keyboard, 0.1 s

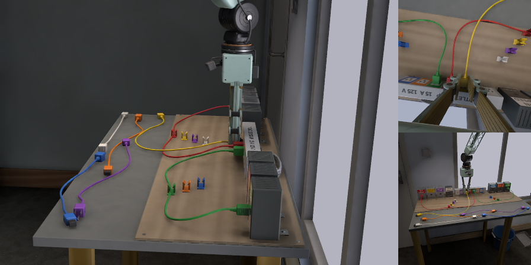R 114 456 1616, 1 100 0, 3 0 100, 21. Base. Camera 1330, 1 27 96, 100 -3 0

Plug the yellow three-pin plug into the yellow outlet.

> d5 l1 x21
